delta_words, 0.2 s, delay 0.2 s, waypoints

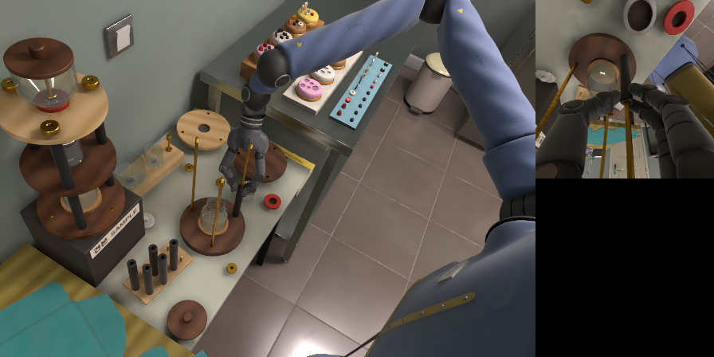R 91 916 698, -2 88 -47, 99 -6 -15, 9, tips 0 -16 176, 15 15 178, -15 16 178. Camera 1816, 14 77 62, 98 -18 0

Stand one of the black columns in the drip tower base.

R down 1 tipaway 0 open 7t500496500i500504500m500504500
